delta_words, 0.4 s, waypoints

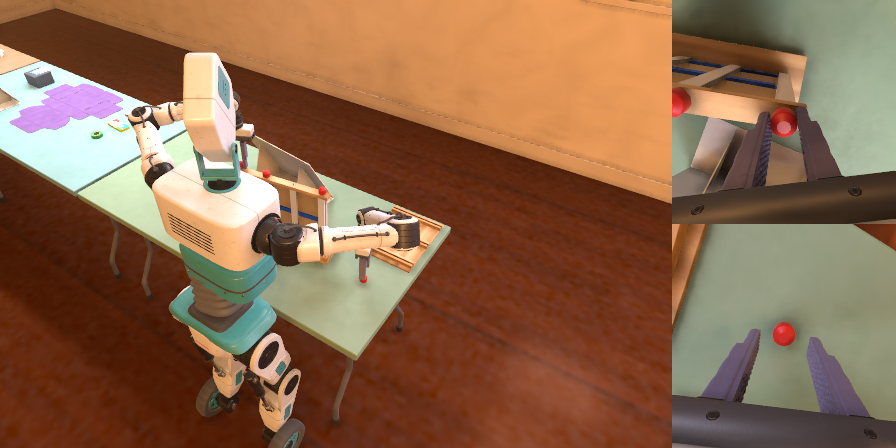R 110 1274 1176, 0 100 0, -27 0 -96, 53. L -358 1020 1484, 0 100 0, -99 0 13, 28. Base. Camera 1334, 0 66 75, 100 -1 0

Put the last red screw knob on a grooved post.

R left 1 down 43 tipaway 1 L up 1 tipaway 0 close 28 B500500500
